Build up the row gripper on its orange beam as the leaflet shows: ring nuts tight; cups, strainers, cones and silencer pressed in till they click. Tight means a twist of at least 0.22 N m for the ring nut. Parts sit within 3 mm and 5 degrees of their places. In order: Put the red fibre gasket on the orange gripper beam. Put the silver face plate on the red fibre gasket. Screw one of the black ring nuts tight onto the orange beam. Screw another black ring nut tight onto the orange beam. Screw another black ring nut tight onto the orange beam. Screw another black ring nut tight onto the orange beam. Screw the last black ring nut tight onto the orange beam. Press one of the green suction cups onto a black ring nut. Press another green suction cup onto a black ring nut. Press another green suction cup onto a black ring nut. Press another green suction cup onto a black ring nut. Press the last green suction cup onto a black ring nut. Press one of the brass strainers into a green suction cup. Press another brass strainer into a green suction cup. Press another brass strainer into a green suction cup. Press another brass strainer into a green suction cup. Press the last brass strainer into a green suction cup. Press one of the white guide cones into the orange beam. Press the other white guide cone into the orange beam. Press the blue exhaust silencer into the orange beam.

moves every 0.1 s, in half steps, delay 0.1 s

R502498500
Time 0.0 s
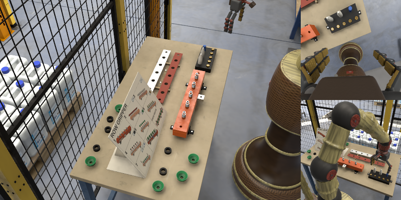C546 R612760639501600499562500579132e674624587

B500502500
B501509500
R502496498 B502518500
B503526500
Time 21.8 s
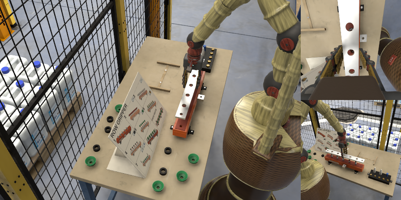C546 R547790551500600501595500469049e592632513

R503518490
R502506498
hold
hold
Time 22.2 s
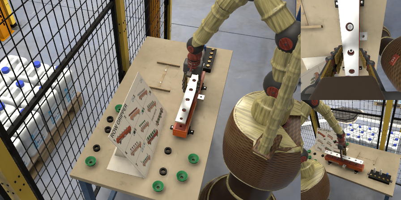C546 R547794549500600500595500469049e589634514

hold
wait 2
R504494501
hold
R504494501
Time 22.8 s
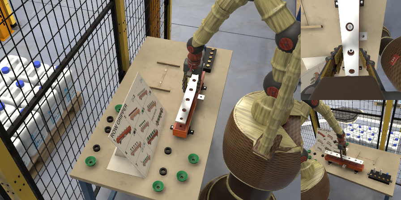C546 R547794549500600500595500469049e589634514

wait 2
R502502500
R502510500
R502514500
R502512502
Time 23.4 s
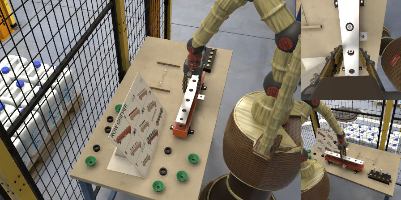C546 R547796549501600500595499469049e588635515

R502510500
R504510501
hold
R502498500
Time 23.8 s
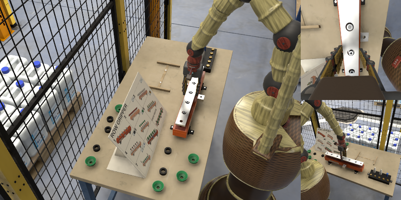C546 R547799549501600500595500469049e586638517

hold
hold
R502504500
R502512500
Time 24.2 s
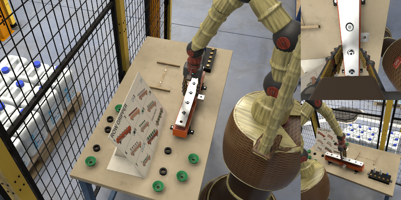C546 R547800549500600500595500469049e585638518

R504518501
R502514500
R504512499
R502510498500500502519
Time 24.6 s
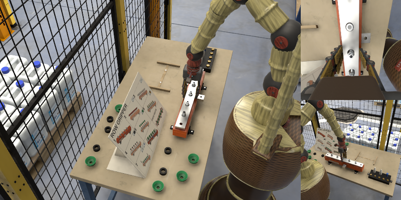C546 R547805550500600500595500469049e583641520

hold
R502500500
hold
hold
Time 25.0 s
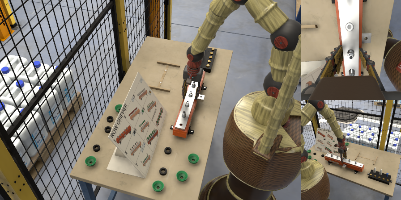C546 R547806549500600500595500469050e582642520

hold
hold
hold
hold
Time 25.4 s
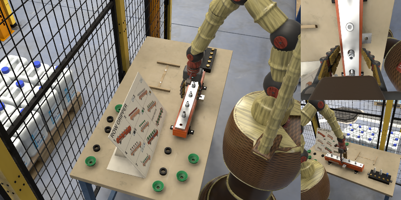C546 R547806549500600500595500469069e582642521

hold
R504480501
R502462498
R499438492500494500500
R496426483500484500500
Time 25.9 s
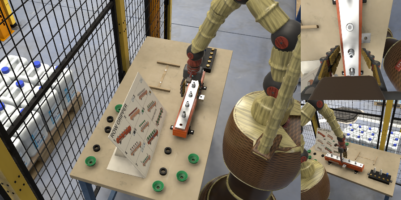C546 R547804550500600500595500469069e584639519

R487434466500464500500
R479454447500446498487
R471476433500432498500
R468488429500428500500
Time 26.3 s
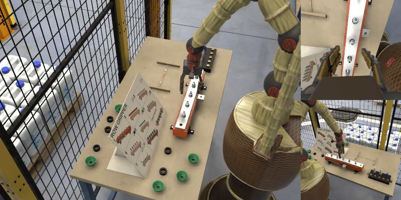C546 R545791544499600500599501487068e590632509

R468496427498426500500
R470498427498426500500
R470500427498426500500
R470500427498426500500
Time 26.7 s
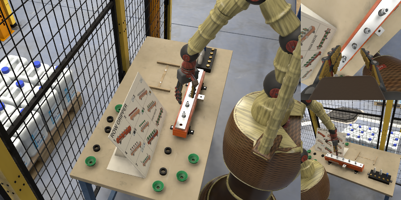C546 R537789528500600501590499544059e588631502

R468500425498422500500
R465502420498418502500
R462502414498412502500
R462502408498408500500
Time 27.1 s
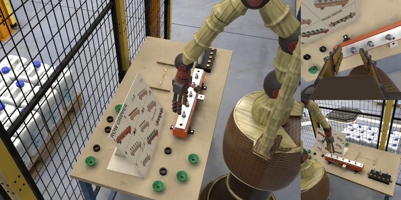C546 R530789512500600501553499585055e585632496

R461506406498406500500
R460514408498406502500
R464528414498412502500
R466542423498420500500
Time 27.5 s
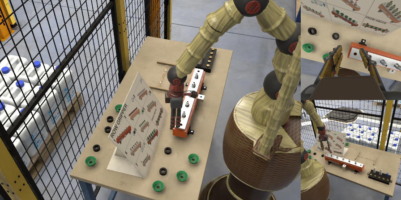C546 R521791493500600501489499599056e579634488

R473556436498434500500
R479564449498446502500
R487564464498462502500
R493558477498476502500
